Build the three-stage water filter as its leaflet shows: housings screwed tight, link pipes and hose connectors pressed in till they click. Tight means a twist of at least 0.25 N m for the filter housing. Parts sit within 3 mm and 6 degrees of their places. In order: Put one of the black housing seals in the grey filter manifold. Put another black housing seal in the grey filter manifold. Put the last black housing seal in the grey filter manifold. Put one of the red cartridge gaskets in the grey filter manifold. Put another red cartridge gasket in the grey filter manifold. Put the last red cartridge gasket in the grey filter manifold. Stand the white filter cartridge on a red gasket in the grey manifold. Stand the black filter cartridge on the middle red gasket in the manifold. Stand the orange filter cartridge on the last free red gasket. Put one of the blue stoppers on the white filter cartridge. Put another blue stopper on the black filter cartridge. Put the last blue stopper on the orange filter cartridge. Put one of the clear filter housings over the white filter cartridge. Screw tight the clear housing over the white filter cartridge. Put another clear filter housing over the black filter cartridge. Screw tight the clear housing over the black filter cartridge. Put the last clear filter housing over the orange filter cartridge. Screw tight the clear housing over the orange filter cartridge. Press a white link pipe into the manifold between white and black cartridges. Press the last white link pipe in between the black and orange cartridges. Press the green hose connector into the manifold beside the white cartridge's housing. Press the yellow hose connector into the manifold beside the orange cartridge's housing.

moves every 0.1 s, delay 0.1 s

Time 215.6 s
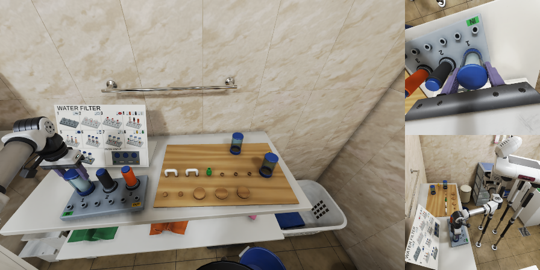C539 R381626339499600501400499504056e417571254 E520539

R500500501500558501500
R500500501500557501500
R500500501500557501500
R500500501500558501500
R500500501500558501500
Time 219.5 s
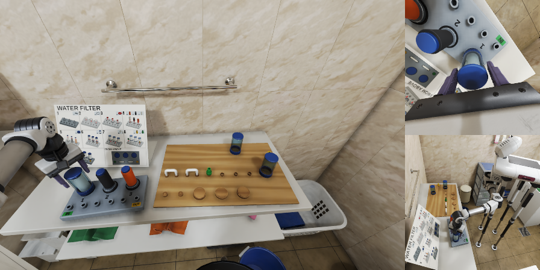C539 R381626339499600501463500407065e417568255 E520539

R500500500500443500500
R500500500500443500500
R500500500500447500500
R500500500500467500500e500501499
R500499500501487500500
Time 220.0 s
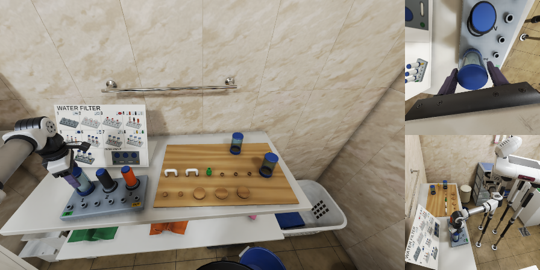C539 R381626339499600501559501419065e417565255 E520539

hold
R500501500500500500483
hold
hold
hold
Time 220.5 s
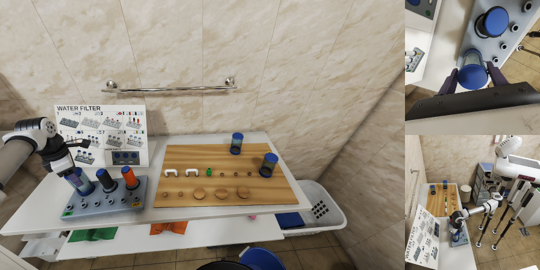C539 R381626339499600501568502426058e417566255 E520539

hold
hold
R500500500500504500500
R500500500500523500490
R500500500500544500500
R500500500500555500500
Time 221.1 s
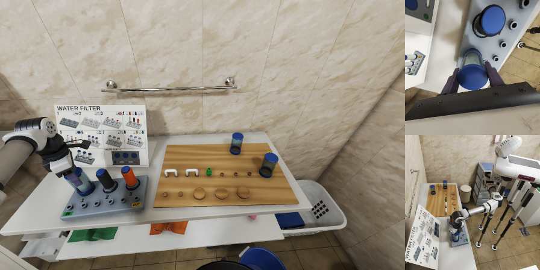C539 R381626339499600501557502418055e417567255 E520539

R500500500500556500500
R500500500500556500500
R500500500500557500500
R500500500500557500500
R500500500500557500500
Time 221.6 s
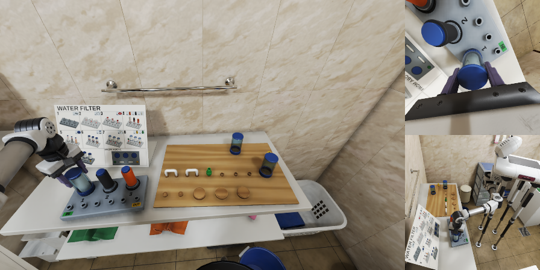C539 R381626339499600501461501408055e417569254 E520539

R500500500500557501500
R500500501500556501500
R500500501500556501500
R500500501500557501500
R500501501500557501500
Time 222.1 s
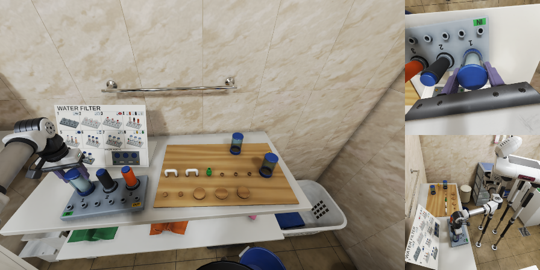C539 R381626339500600501401500486055e417571254 E520539

R500501501500557501500
R500501501500557501500
R500501501500557501500
R500501501500557501500
R500501501500556501500
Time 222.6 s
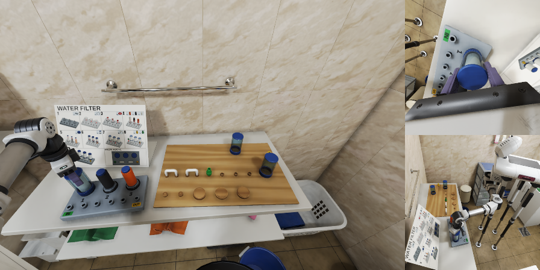C539 R381626339500600501437499578055e416572255 E520539

R500501501501556501500
R500501501501557501500
R500501500501557501500
R501501500501553501500
R501501500500534500500
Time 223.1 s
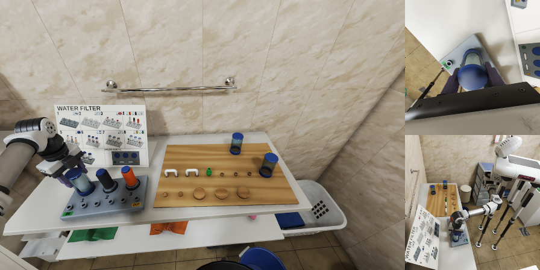C539 R381627339499600501535500594055e416573255 E520539

hold
R500501500500505500500
hold
hold
R501501500500504500517
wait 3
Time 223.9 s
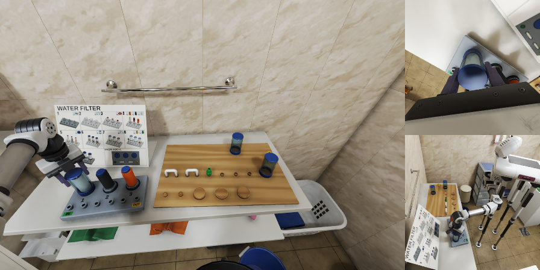C539 R381627339499600501558500581055e416573255 E520539

R500501500
hold
R499498500
R500489500
R500478500
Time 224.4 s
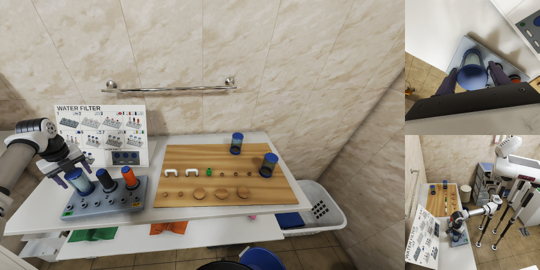C539 R381627339499600501561500579072e416573255 E520539

R501471500
R503469501500499500500
R511472504500496500500
R520477508500493500500
R531483512500490500500
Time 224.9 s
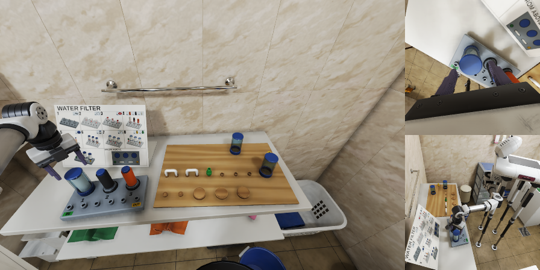C539 R383613340499600501559500581072e417566255 E520539

R539488515500488500500
R547492518499486500500
R553494520499484500500
R558497522500482500500
R561499523500481500500
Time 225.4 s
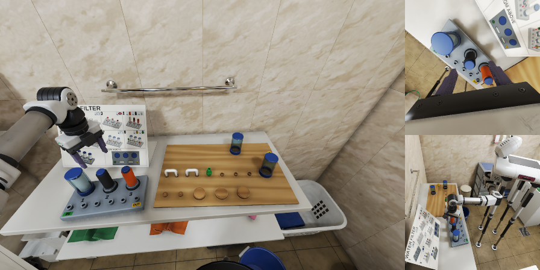C539 R405607348499600500539500592072e419561259 E520539

R563501524500480500500
R564502525500480500500
R565504525500480499500
R565504524500480499500
R564505524500480500500
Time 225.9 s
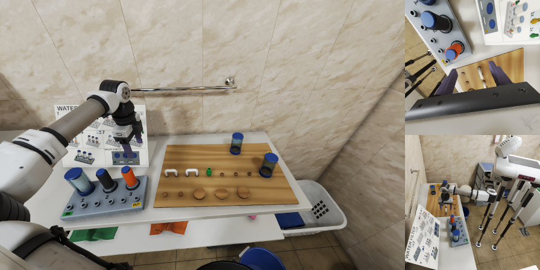C539 R439607361499600500504500600072e423558272 E520539

R564505525501480500500
R565506525501480500500
R565506524500479500500
R564506525500479500500
R564506525501480500500
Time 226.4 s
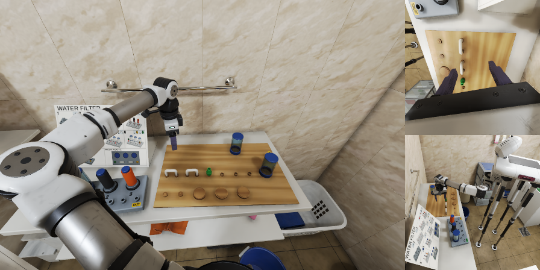C539 R473610374499600500468500595072e434555292 E520539

R564507525501480499500
R565507524501480499500
R564507524500480500500
R563507524500481500500
R560507524501481500500
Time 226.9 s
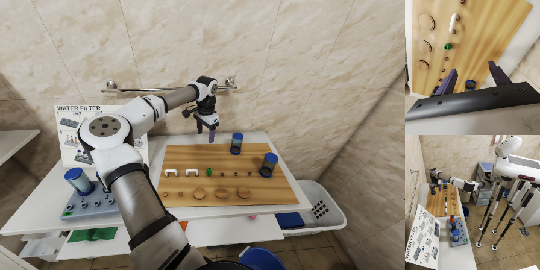C539 R507614386500600499436500576072e454555313 E520539

R556507522501482500500
R551507520501484500500
R545506518501486500500
R537505515501489500500
R529504511501491500500
